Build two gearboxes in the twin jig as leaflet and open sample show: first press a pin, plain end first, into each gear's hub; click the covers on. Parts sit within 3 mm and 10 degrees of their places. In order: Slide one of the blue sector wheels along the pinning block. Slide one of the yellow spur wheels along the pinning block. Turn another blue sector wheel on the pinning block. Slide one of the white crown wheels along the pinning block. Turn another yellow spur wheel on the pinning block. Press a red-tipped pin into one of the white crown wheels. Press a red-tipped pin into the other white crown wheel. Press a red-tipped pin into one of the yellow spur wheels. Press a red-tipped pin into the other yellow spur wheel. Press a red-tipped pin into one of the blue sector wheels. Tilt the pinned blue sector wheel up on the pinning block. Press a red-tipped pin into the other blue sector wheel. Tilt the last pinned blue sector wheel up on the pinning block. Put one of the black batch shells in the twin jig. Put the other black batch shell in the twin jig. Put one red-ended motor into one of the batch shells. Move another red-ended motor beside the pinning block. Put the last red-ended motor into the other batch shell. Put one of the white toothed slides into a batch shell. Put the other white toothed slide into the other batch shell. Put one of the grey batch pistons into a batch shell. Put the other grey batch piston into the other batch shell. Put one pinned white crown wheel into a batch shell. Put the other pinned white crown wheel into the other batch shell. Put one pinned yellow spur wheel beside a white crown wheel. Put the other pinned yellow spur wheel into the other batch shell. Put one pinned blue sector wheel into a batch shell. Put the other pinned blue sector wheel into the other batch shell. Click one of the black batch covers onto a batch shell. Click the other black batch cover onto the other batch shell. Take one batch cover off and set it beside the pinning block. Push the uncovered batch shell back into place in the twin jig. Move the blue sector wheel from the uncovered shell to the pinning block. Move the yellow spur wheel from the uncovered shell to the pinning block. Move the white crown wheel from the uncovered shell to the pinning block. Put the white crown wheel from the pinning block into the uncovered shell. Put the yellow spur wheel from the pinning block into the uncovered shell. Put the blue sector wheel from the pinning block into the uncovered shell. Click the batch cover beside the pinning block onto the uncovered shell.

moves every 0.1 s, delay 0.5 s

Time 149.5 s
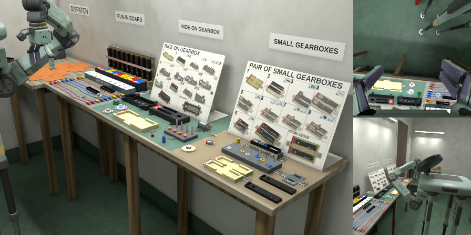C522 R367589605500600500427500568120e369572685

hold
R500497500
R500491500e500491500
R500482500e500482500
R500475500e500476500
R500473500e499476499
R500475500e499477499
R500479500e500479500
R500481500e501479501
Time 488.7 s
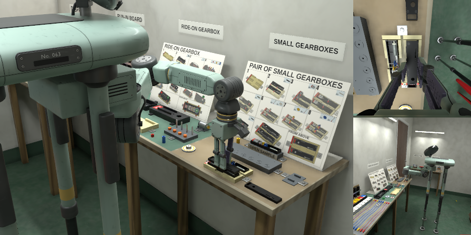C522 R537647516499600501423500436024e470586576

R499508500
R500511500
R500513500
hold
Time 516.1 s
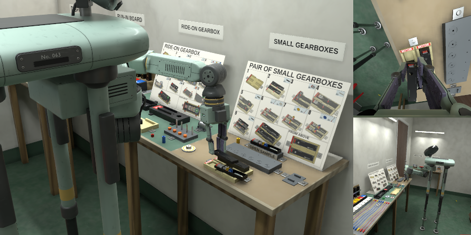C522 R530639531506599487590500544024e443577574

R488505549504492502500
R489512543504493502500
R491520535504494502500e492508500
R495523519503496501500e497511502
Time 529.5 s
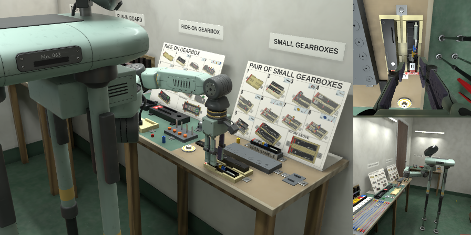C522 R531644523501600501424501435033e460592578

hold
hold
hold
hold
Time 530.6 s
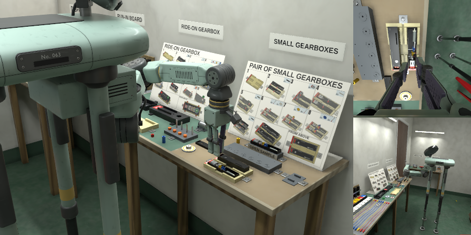C522 R532638522500600500423500436019e462589577

R504513492
R501508498
R500503500
hold
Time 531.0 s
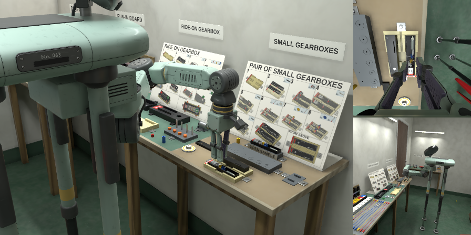C522 R535641515500600500424500435019e470589577

hold
R500503500
R500507500
R500508500
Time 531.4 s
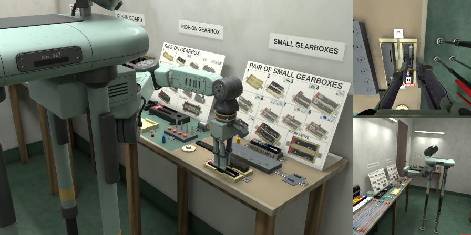C522 R536645513500600500424500435019e472590577

R500506500
hold
hold
hold
hold
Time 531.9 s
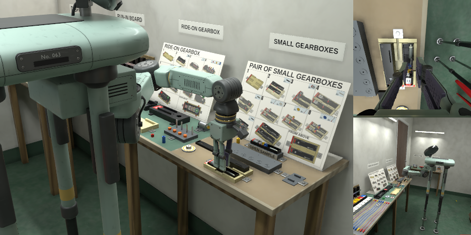C522 R536647513500600500424500435019e472591577

hold
R500500500500500500496
R501500501500500500493
hold
R502501501500500500494
R502501501
hold
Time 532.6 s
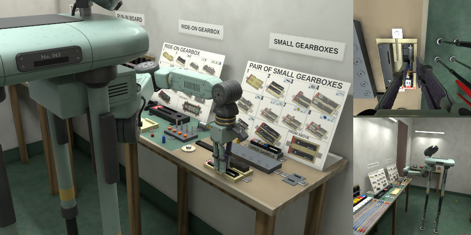C522 R536648513500600500424500435019e472592577

R501500501
R501500502500500500491
R502501502
hold
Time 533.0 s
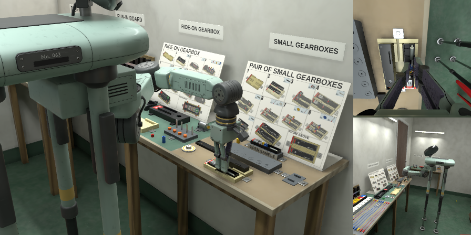C522 R537648514500600500424500435009e473592577

hold
R500500500
hold
hold
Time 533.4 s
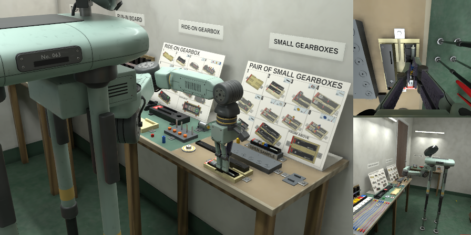C522 R537648514500600500424500435002e473592577

R500497500
R500494500
R500494500
R500496500
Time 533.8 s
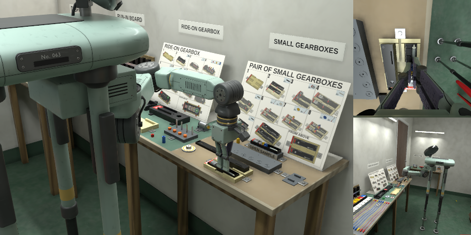C522 R538648514500600500424500435002e473592577

hold
hold
hold
R500496500
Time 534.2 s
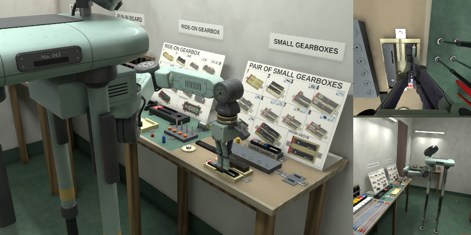C522 R538647514500600500424500435002e473591577

R500492500
R500490500
R500491500
hold
R500498500
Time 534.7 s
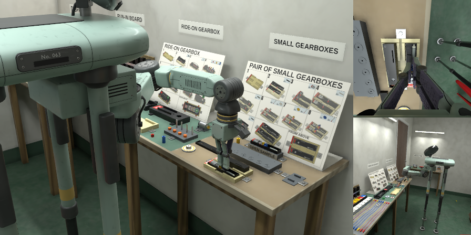C522 R538646514500600500424500435002e473591577

hold
hold
R508495505497488498500
R517491510493475496500
